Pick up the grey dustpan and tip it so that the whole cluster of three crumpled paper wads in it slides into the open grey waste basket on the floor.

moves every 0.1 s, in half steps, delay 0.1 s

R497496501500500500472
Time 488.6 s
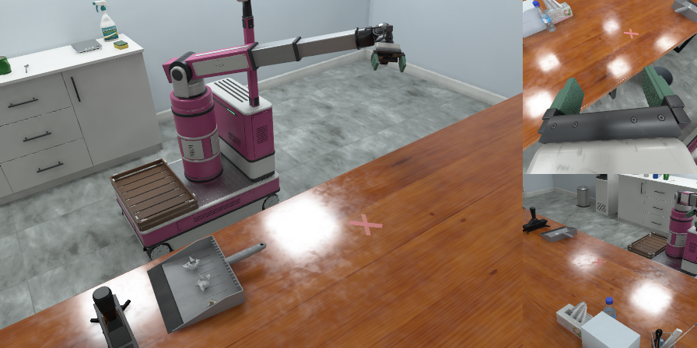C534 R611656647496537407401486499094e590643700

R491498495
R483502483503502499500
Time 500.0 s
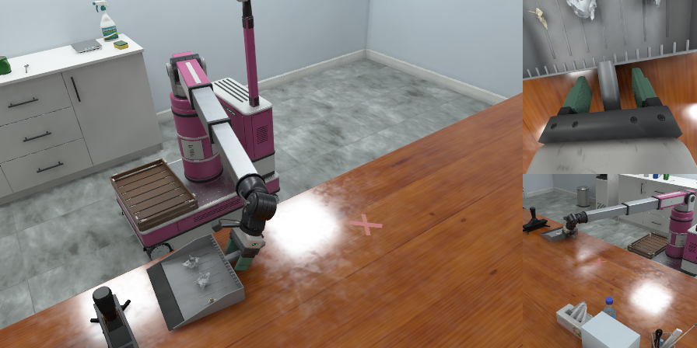C534 R464728474456587478456500590048e477686508

R497498501500500500467
hold
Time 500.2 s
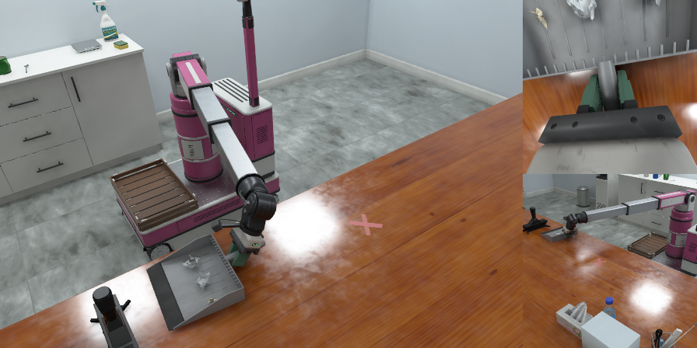C534 R464728474456587478456500590021e477686508

hold
R497492501
R497484501
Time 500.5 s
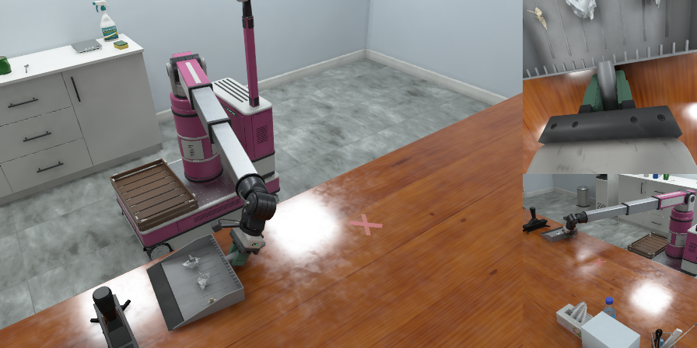C534 R464728474456587478456500590022e477686508

R495468502
R493450506
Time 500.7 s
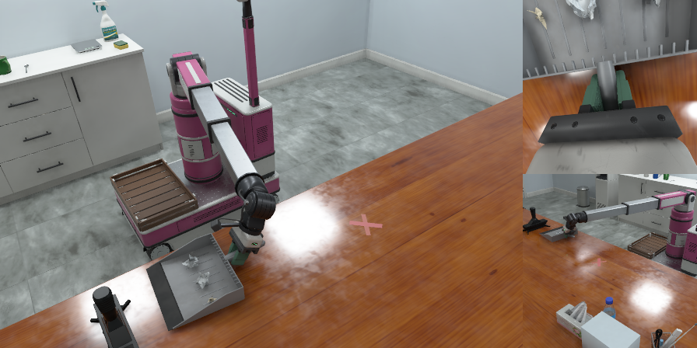C534 R464727474456587479456500590022e477685508

R491442512
R489444517499500504500
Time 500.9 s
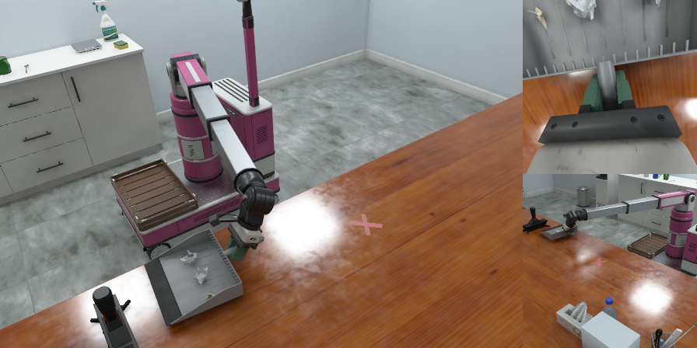C534 R463720475456587479456500590022e476679509

R489456519
R490470515
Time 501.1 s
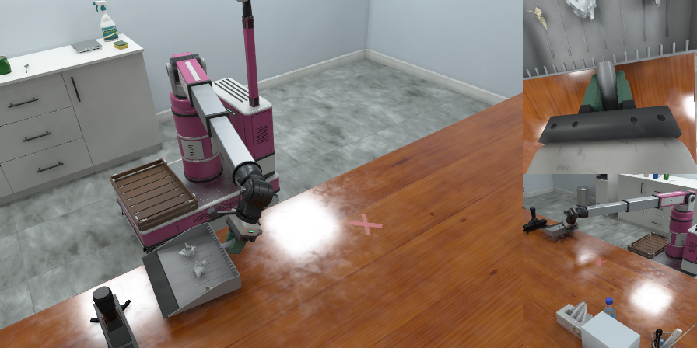C534 R463717476456587479456500590022e476676510

R492484510
hold
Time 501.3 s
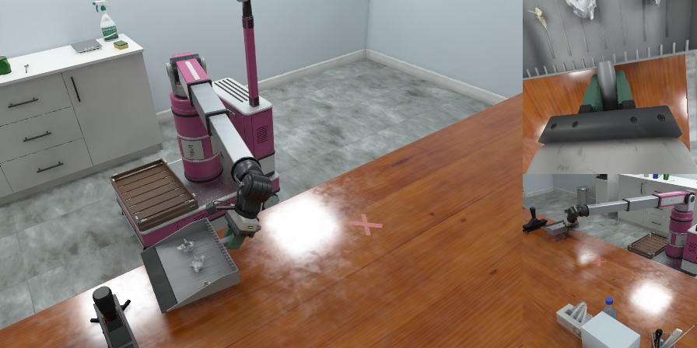C534 R462715478455587479456500590022e475674512

hold
hold
R497494514
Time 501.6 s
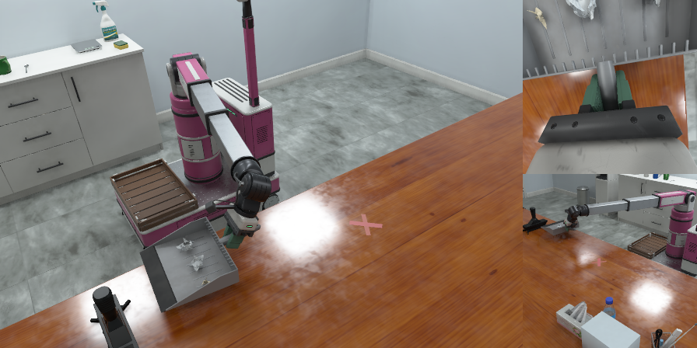C534 R462714478455587479456500590022e475674512

R494492532
R493490559
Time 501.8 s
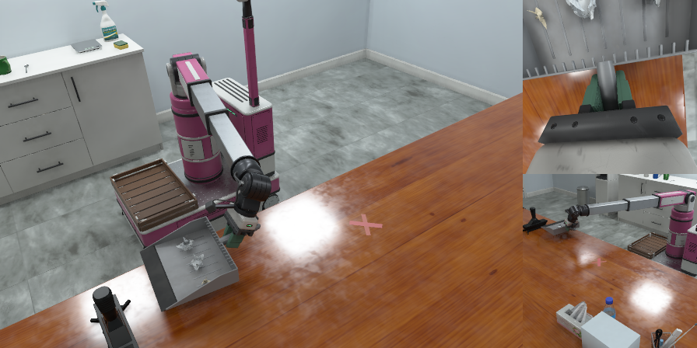C534 R461714479455587479456499590022e474674513

R490490579
R486490600
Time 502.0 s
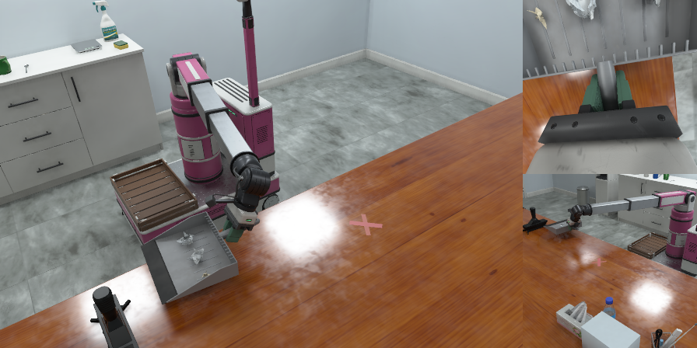C534 R461714486455587479456500590022e474673518

R484490611
R484488618
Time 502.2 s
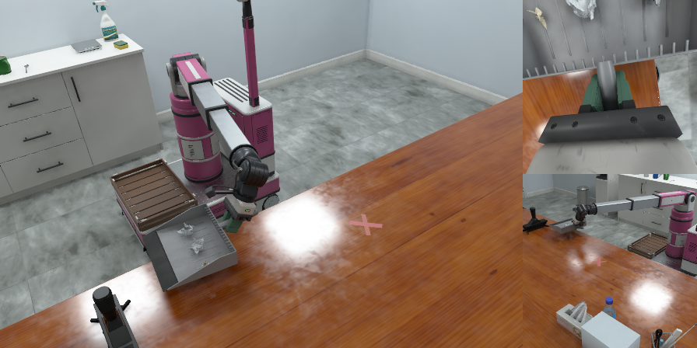C534 R460714497455587479456500590022e473673528

R486488618
R486490617
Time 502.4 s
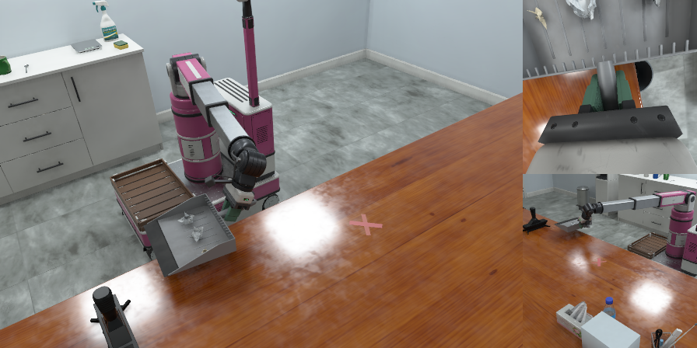C534 R458713509455587478456500590022e471672540

R486494617
R488498617
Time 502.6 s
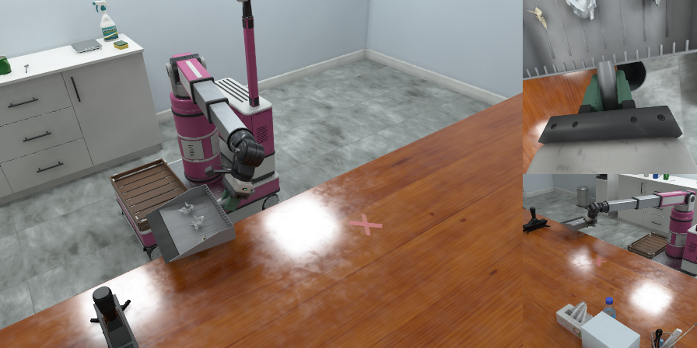C534 R457712524455587478456500590022e469672558

R490500618
R491506616
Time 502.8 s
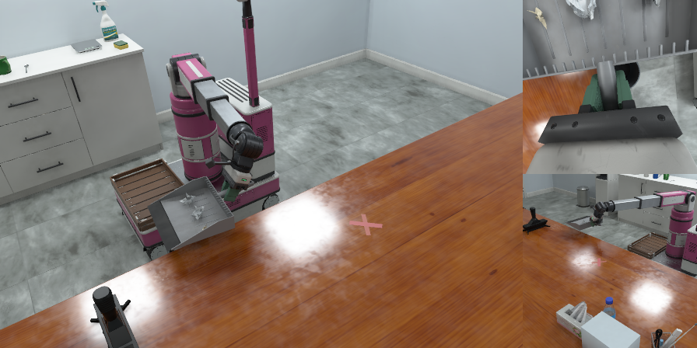C534 R456713533455587478456500590022e468672564

R493512617
R500524613
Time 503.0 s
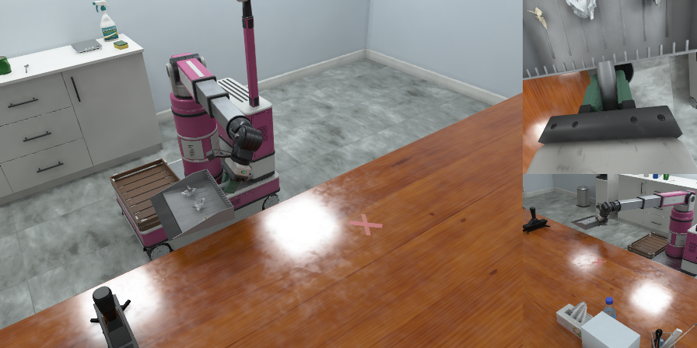C534 R455714545455587478456500590022e467673576

R506536609499498502500
R512550600499494502500
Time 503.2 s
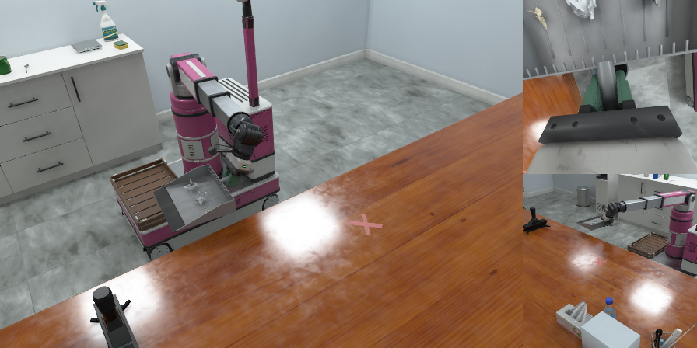C534 R456717556455587478456500590022e467676587

R517560592499488502500
R523574581499484502500
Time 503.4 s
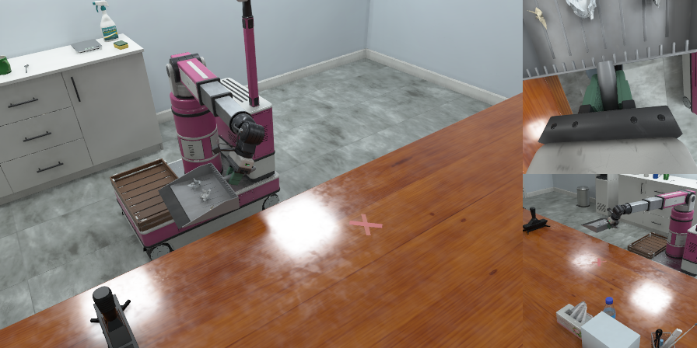C534 R457723567456587477453500588022e468681598

R527582572499480502500
R532588563500480500500
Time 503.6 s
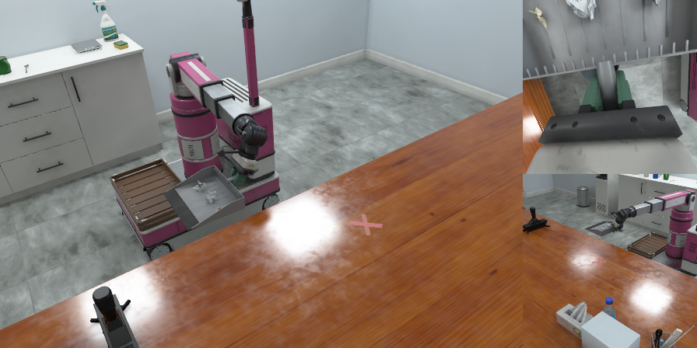C534 R460732575457587474448500585022e469688608

R535590556500480500500
R538594548499480502500
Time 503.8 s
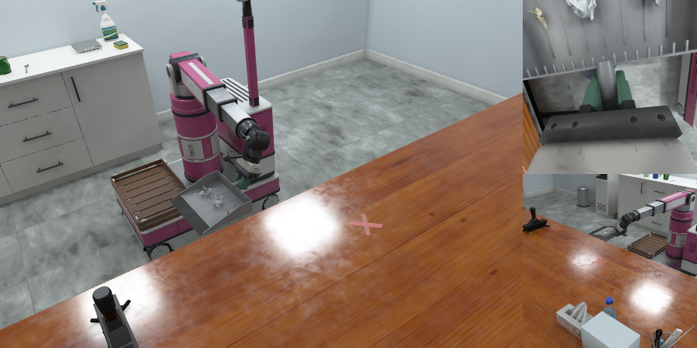C534 R464741581460587471442500581022e471696616

R537596544499480502500
R538598540500480500500
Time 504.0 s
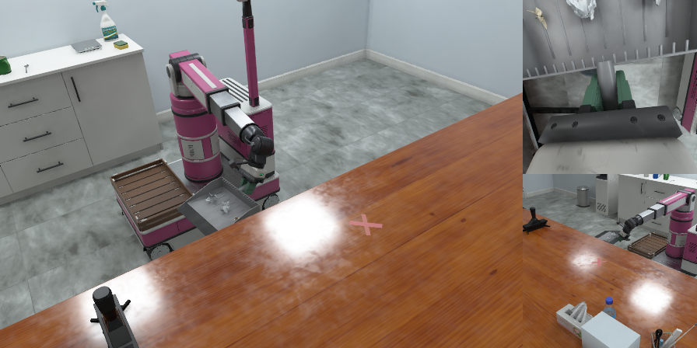C534 R468752585461587468436499576022e473705622

R539598538498480499500
R540598536497480501500
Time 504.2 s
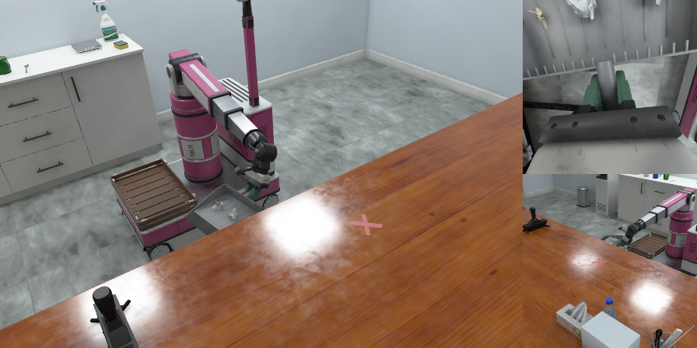C534 R472763589464587466430500571022e475714627

R541598534499480502500
R539598532500482500500
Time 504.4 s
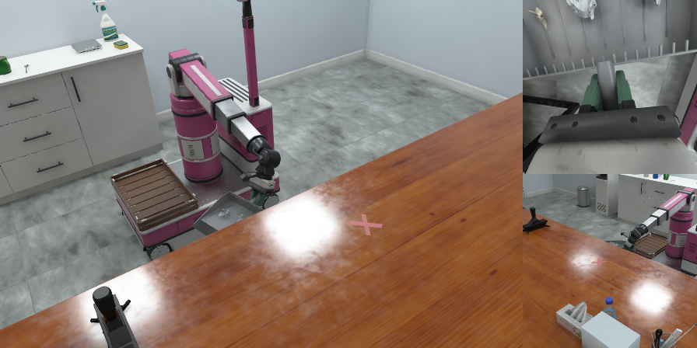C534 R476773593467586462425500566022e478724631

R539598532500482500500
R539600532500480500500
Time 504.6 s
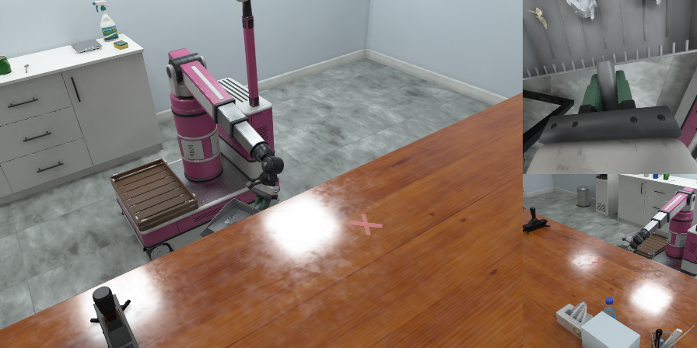C534 R480784596470587461421500561022e481733635

R542600531499480502500
R543600529497480501500
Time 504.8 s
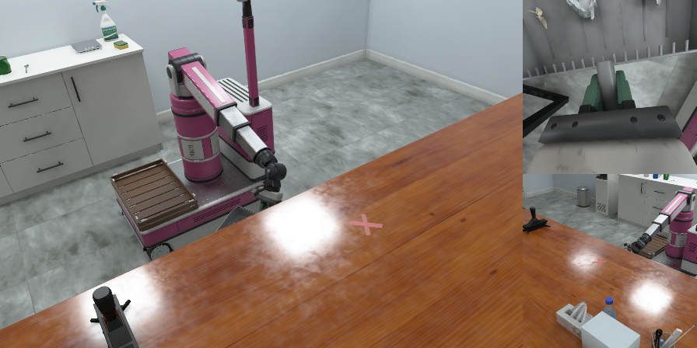C534 R486798600473587458415499553022e485747640

R541598528498482499500
R537590527500484500500
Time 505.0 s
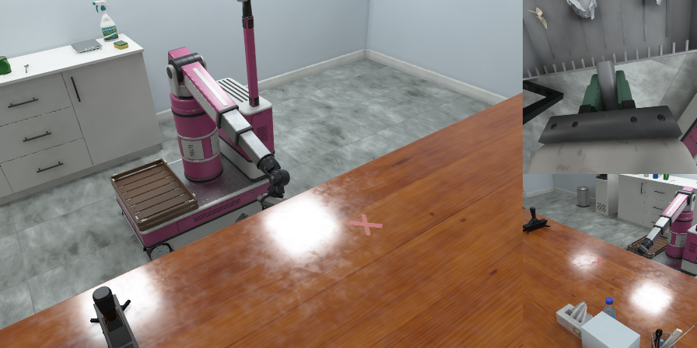C534 R489806602475587456413500548022e486752641

R532578523500488500500
R523554517
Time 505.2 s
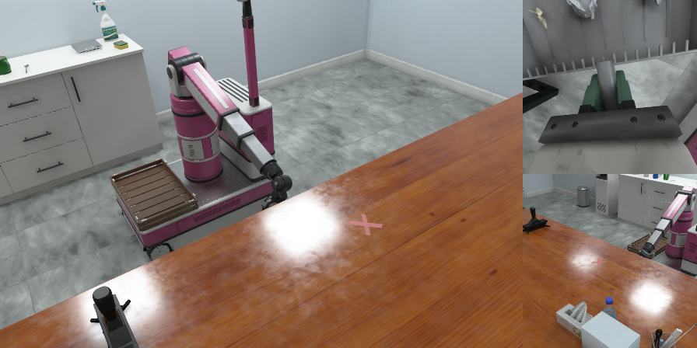C534 R493816605478587456410499544022e489761644

R515534512
R506512507497500501500
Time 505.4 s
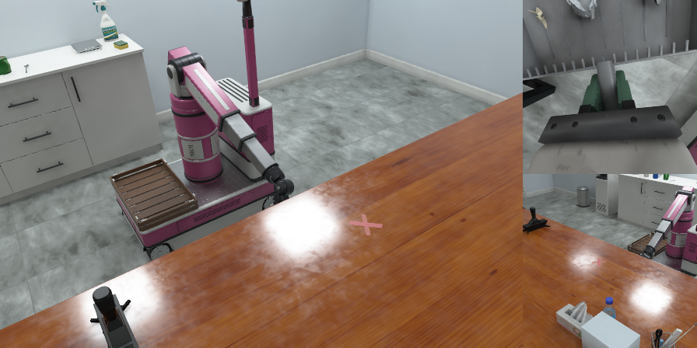C534 R495821606479587455409500542022e491768646

R499502502
hold
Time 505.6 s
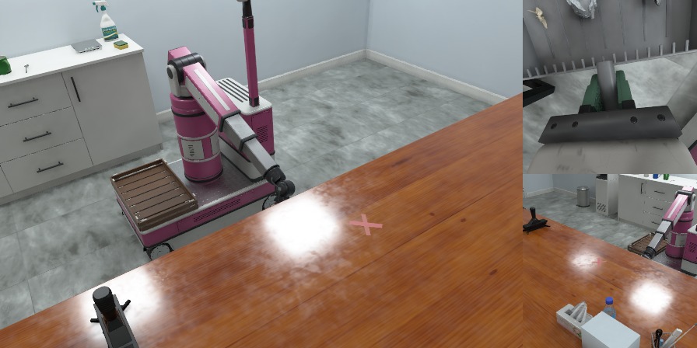C534 R496823607479587455409499542022e492770646

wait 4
R499494497
hold
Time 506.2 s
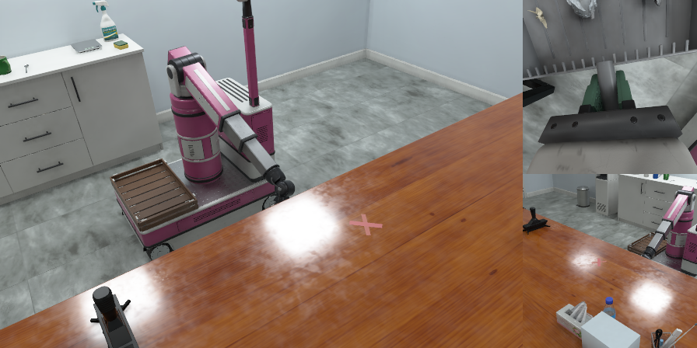C534 R496823607479587455409499542022e491770646

hold
hold
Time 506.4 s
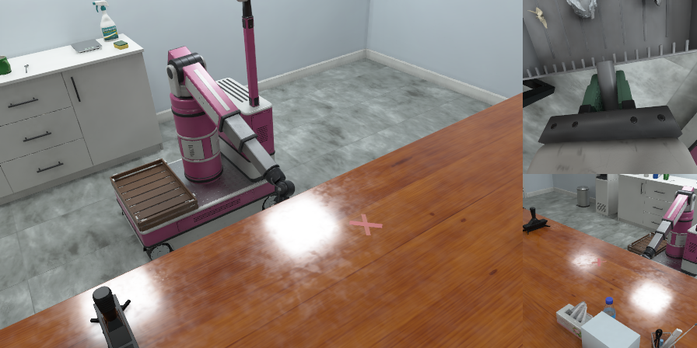C534 R496823606479587455409499542022e491770646

R498494499501500498500
R498494499506500496500
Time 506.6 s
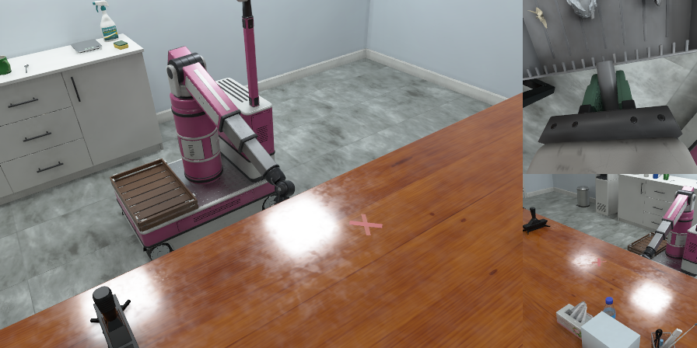C534 R496823606479587455409499542022e491770646

R498490495514500492500
R495484492521500491500
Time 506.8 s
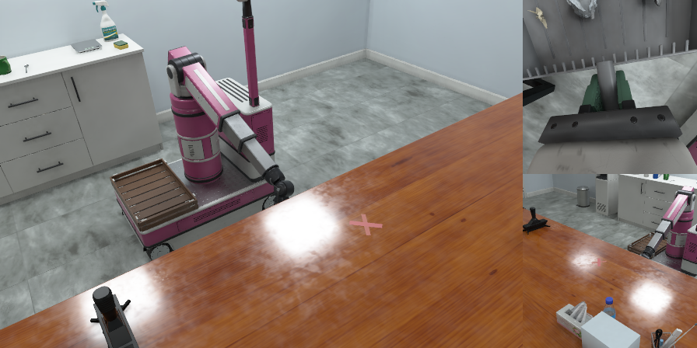C534 R496823606481589459409500542022e491769645

R491474484526500488500
R489466479528500487500
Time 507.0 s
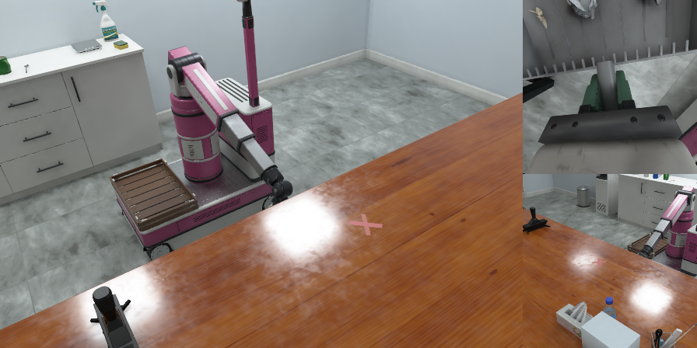C534 R495821605485593467409500542022e489767641

R488456474531500486500
R486448469532500484500
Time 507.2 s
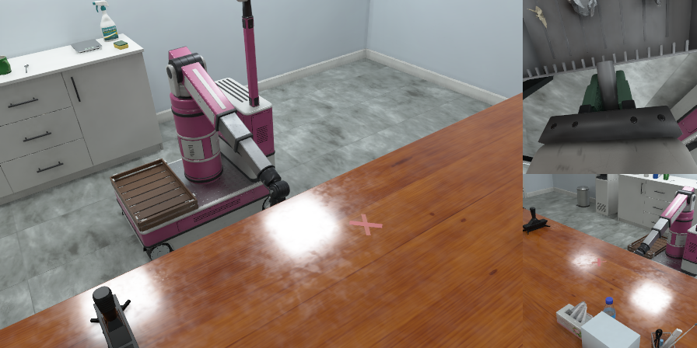C534 R494818603490597478409500542022e486762635

R484440464533500485500
R481434461533500485500
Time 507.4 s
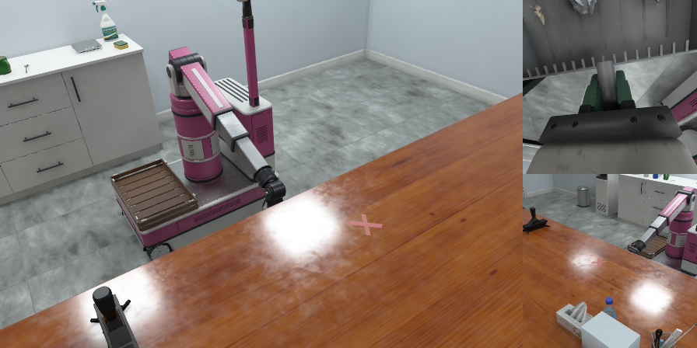C534 R493813599496599490409500542022e483757627

R478434456531500486500
R477436453531500486500
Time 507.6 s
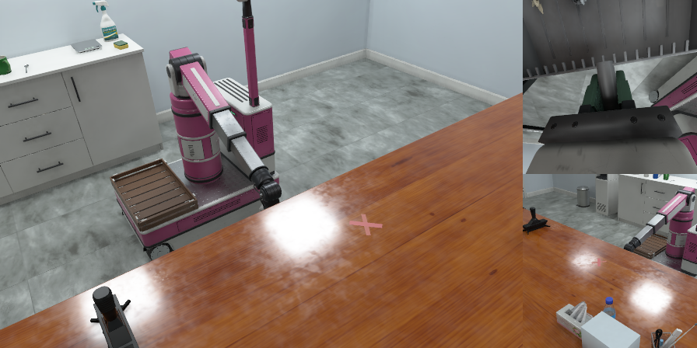C534 R491806595502600503409500542022e479751617

R477438449533500485500
R475444446533500485500
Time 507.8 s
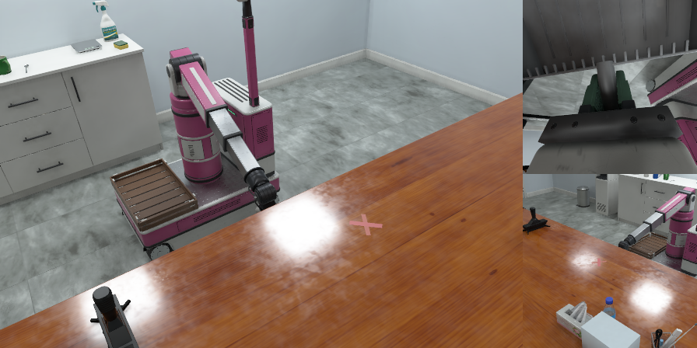C534 R488800590507599515409500542022e475746607

R475452448528500487500
R478462456523500489500
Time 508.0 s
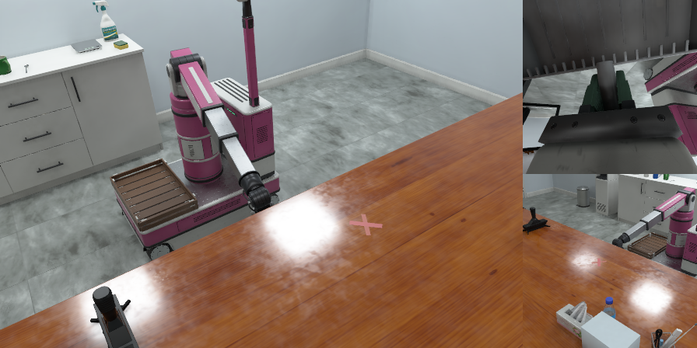C534 R486795585513595527409500542022e470743596

R482472468515500493500
R489482479510500495500
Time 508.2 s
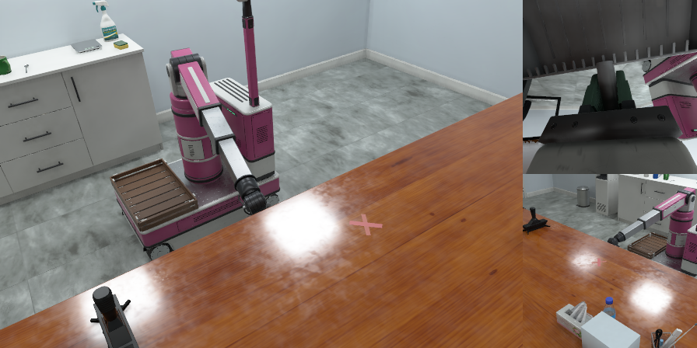C534 R483791580516592536409500542022e466741585

R493490491
R497494497
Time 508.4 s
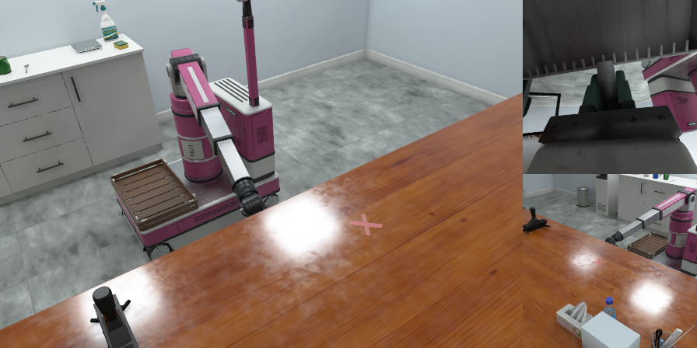C534 R483791579517591538409500542022e465740584

R500494500500500500500
hold
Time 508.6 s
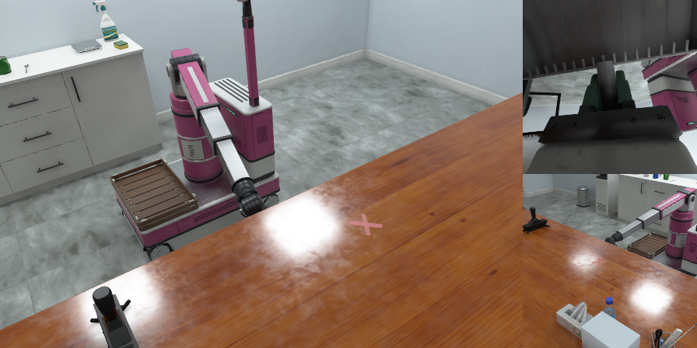C534 R483791578517591538409500542022e464740583

hold
hold
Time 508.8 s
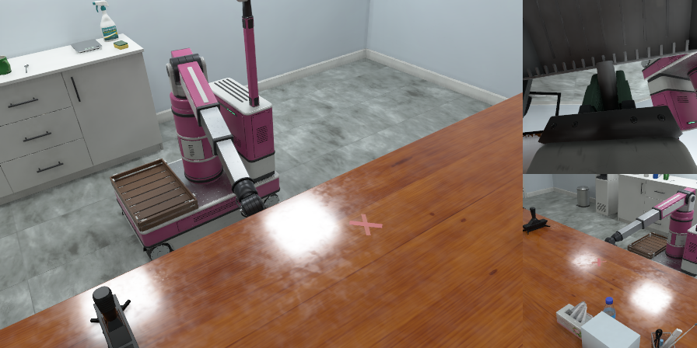C534 R483790578518591538409500542022e465740583

hold
R499496502
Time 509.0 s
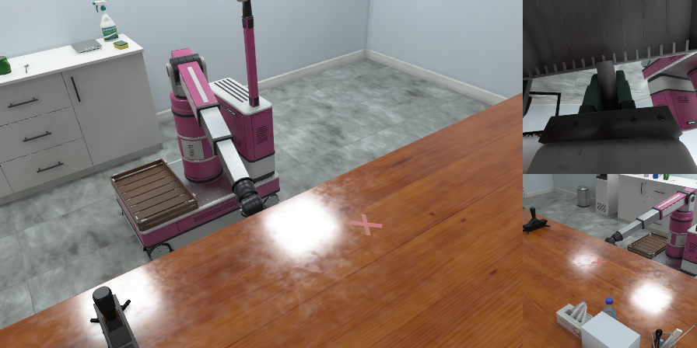C534 R483790578518591538409500542022e465740583

hold
hold
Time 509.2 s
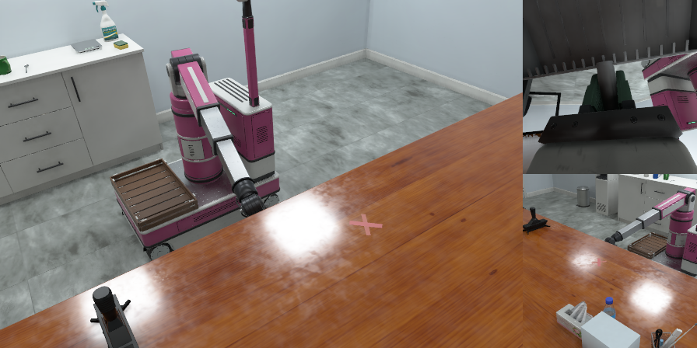C534 R483791579517591538409500542022e465740583

R500496500
hold
